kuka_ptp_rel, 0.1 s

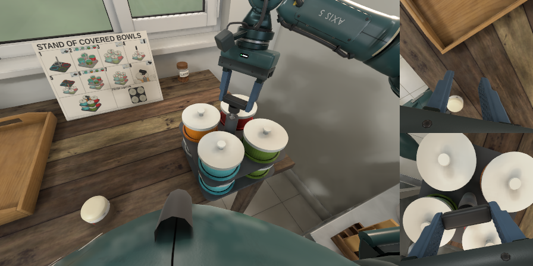R joints 95 38 -76 99 -72 103 -72, 426 -133 243, -15 14 -98, 69 72 0, 63. L joints 139 81 -122 106 -78 104 86, 373 429 247, 0 0 -100, 87 -48 0, 36. Torso joints 320. Base. Camera 108 -9 487, 67 -7 -74, -11 -99 0

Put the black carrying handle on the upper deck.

R: PTP_REL {A1 -0.21, A2 -0.02, A3 -0.11, A4 -0.13, A5 -0.24, A6 -0.16, A7 -0.21}
R: GRIP(55.0)
